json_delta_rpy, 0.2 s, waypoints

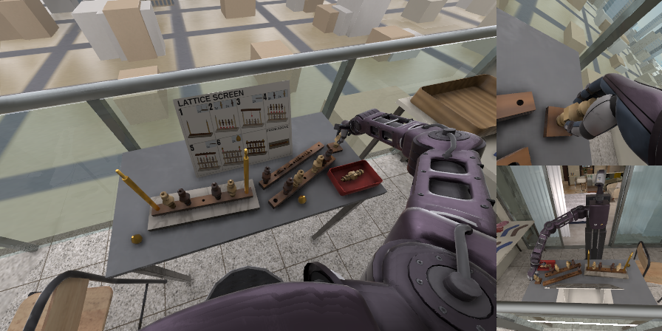R 547 -532 67, 0 0 -100, 88 -48 0, 26, tips 13 20 105, 18 59 105, 4 59 105, -11 64 103, -23 62 92. Base. Head -15 54. Camera 122 -22 625, 56 -14 -81, -25 -97 0

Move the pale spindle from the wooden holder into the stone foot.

{"arm": {"position": {"x": 2.4, "y": 13.5, "z": 24.8}, "rotation": {"roll": 0.0, "pitch": 0.0, "yaw": 0.3}, "grip": 0.13, "thumb": {"thumb_x": 1.9, "thumb_y": 21.6, "thumb_z": -6.9}, "index": {"index_x": -0.4, "index_y": -11.3, "index_z": -3.0}, "middle": {"middle_x": 0.6, "middle_y": -9.3, "middle_z": -3.2}, "little": {"little_x": 0.4, "little_y": -0.6, "little_z": -0.7}}, "base": {"forward": -0.1, "left": 0.0, "turn_left": 0.0}}
